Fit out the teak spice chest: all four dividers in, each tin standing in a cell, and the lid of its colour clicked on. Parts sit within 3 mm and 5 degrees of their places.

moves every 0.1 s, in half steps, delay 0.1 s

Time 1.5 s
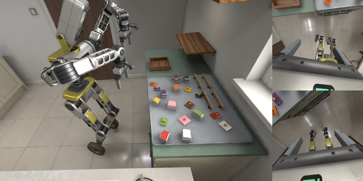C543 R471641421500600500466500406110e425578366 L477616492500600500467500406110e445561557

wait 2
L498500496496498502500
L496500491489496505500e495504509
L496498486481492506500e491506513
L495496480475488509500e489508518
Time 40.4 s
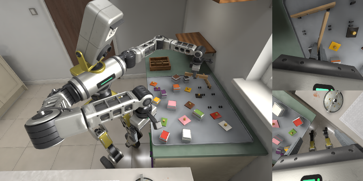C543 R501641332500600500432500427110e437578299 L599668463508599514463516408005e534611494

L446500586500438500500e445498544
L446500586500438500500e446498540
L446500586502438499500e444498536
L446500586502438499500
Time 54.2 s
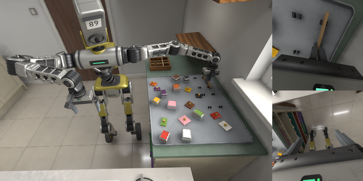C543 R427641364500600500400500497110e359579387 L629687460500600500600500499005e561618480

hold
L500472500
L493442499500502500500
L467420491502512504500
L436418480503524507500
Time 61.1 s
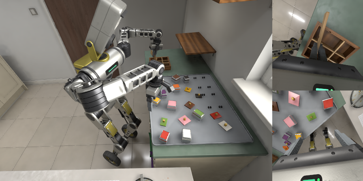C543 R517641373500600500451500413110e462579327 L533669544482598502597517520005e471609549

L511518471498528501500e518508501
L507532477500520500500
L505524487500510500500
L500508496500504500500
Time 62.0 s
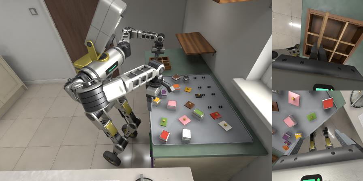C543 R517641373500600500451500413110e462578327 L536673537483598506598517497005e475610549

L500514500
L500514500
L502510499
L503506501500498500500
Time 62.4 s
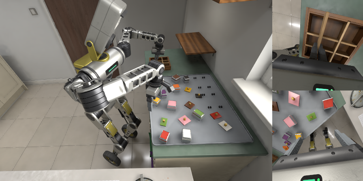C543 R517641373500600500451500413110e462578327 L536675537483598506598518497005e476610549

L504504500500496500500
L504504498
L502506495499498498500
L500506496497500497500
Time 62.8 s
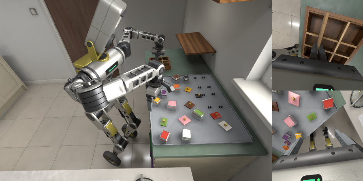C543 R517641373500600500451500413110e462578327 L536676537482598505598518498005e476610549

L499504498494500496500
L502504499493502494500
L504502498495504494500
L504502498496504491500
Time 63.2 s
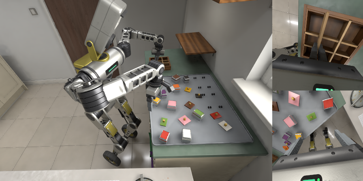C543 R517641373500600500451500413110e462578327 L536677537485599502599515497005e475610549

L502502499497502488500
L500506500498502481500
L498508501497500479500
L500504500498500486500
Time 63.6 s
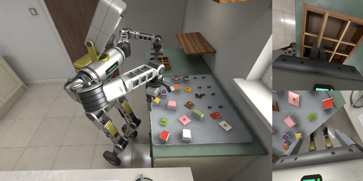C543 R517641373500600500451500413110e462578327 L536678537496600501600504496005e470611549

L500500500
hold
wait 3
L499500503
hold
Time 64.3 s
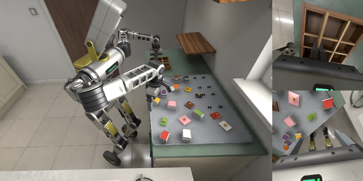C543 R517641373500600500451500413110e462578327 L536678537500600500600500496005e466612549

hold
hold
L500510500
L498522501e502512499
L498528501e500512500
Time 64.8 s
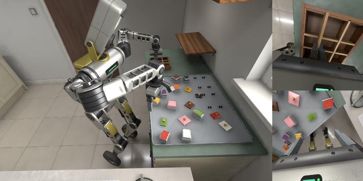C543 R517641373500600500451500413110e462578327 L536679537500600500600500496005e466612549

L500526500
L500520500
L500512500
L500506500
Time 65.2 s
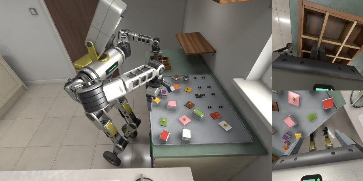C543 R517641373500600500451500413110e462579327 L536684537500600500600500496005e467613549

hold
hold
L500500500500500500515
L500500500500500500511
hold
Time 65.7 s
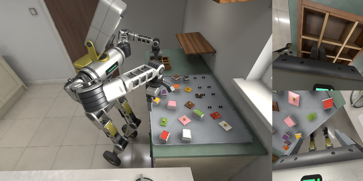C543 R517641373500600500451500413110e462579327 L536685537500600500600500496005e467613549

hold
L500484500
L500456500
L504436485500508500504
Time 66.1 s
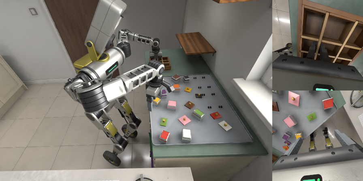C543 R517641373500600500451500413110e462579327 L536684537500600500600500496016e466613549

L510434463500520500500
L514452448500526500504
L514478443500528500500e529502502
L515496432500536500508e540504502
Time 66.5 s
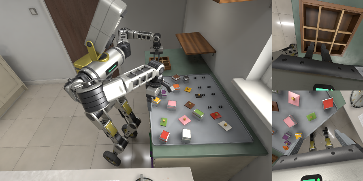C543 R517641373500600500451500413110e462579327 L537672532500600500599500487025e468611549

L517500411500546500500e556504497
L520500392500556500507e573502496
L517502383498562501500e585502490
L512502381498562501507e592500485
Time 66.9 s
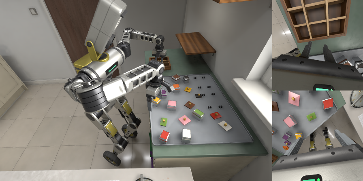C543 R517641373500600500451500413110e462579327 L541671512501600501588500453039e479611549

L505500379500562500500e597500476
L499500380500564500505
L496500379500564500500
L489500378498562501504
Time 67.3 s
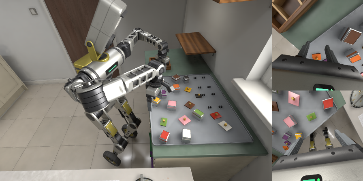C543 R517641373500600500451500413110e462579327 L543671486500600501557500418051e500611544

L484500378498562501500
L479500380498564501503
L474500380500564500500e599500409
L467500379500562500500e593496394
